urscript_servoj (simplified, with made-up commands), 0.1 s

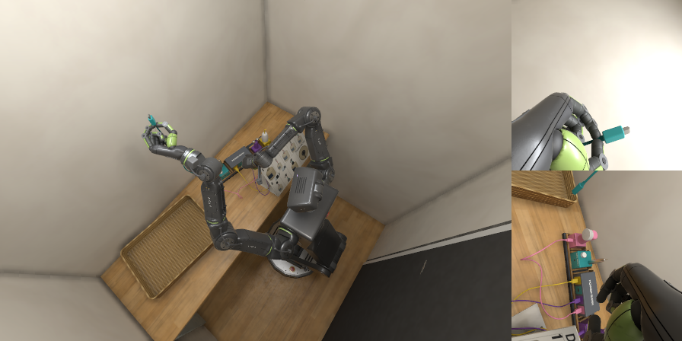R joints 146 22 -109 115 105 -77 55, 381 -63 339, 1 -38 -93, 92 38 -14, 9, tips 17 30 106, 18 64 108, 6 44 74, -10 40 66, -22 39 60. L joints 138 24 -64 57 41 -61 143, 524 193 913, 73 -53 44, -60 -79 6, 0, tips 18 -37 106, 19 -51 107, 6 -45 63, -10 -43 56, -22 -42 51. Torso joints 445. Base. Camera -13 377 1449, 30 -34 -89, -84 -54 -7
right: servoj([2.5499, 0.3869, -1.9009, 2.0046, 1.8259, -1.3444, 0.9633])
right: rq_move(232)
right: set_thumb([0.017, 0.030, 0.106])
right: set_index([0.018, 0.064, 0.108])
right: set_middle([0.006, 0.044, 0.074])
right: set_ring([-0.010, 0.040, 0.066])
right: set_little([-0.022, 0.039, 0.060])
left: servoj([2.4078, 0.4155, -1.1181, 1.0027, 0.7123, -1.0641, 2.4969])
left: rq_move(255)
left: set_thumb([0.018, -0.037, 0.106])
left: set_index([0.019, -0.051, 0.107])
left: set_middle([0.006, -0.045, 0.063])
left: set_ring([-0.010, -0.043, 0.056])
left: set_little([-0.022, -0.042, 0.051])
set_torso([0.445])
set_base([0.000, 0.000, 0.0000])

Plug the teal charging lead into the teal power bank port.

right: rq_move(231)
right: set_index([0.017, 0.064, 0.108])
right: set_ring([-0.010, 0.040, 0.065])
right: set_little([-0.021, 0.039, 0.060])
left: servoj([2.4081, 0.4148, -1.1181, 1.0018, 0.7125, -1.0643, 2.4966])
left: set_thumb([0.020, -0.052, 0.097])
left: set_index([0.022, -0.038, 0.098])
left: set_ring([-0.011, -0.043, 0.055])
set_base([0.000, 0.000, 0.0001])
